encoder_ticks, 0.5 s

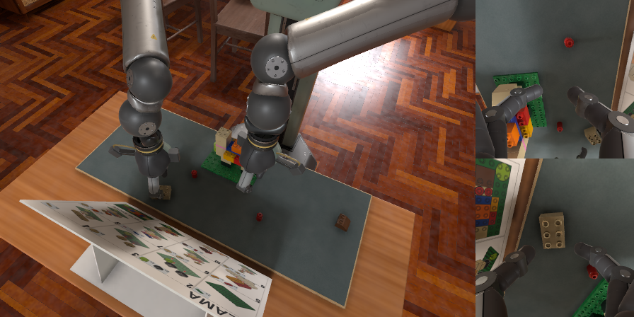R joints 97 3 -127 56 -62 25 -59, 658 -84 65, 1 1 -100, -90 -44 -1, 45, tips 0 -32 145, 23 102 129, 0 30 147, -23 100 131. L joints 108 21 -122 89 -65 17 -32, 576 132 126, 0 -1 -100, 99 -17 0, 28, tips 0 24 144, 23 -99 132, 0 -22 146, -23 -102 129. Torso joints 673. Base. Camera 922 233 688, -55 -23 -80, -45 89 5
3149,2085,608,2686,1348,2331,1379,45,0,-32,145,23,102,129,0,30,147,-23,100,131,3275,2285,663,3061,1312,2244,1679,28,0,24,144,23,-99,132,0,-22,146,-23,-102,129,673,0,0,2048

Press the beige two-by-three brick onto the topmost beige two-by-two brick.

3150,2087,609,2690,1348,2329,1380,45,0,-32,145,23,102,129,0,31,147,-23,104,128,3211,2294,611,2976,1373,2223,1554,29,0,25,145,23,-103,128,0,-23,146,-23,-103,129,673,0,0,2048
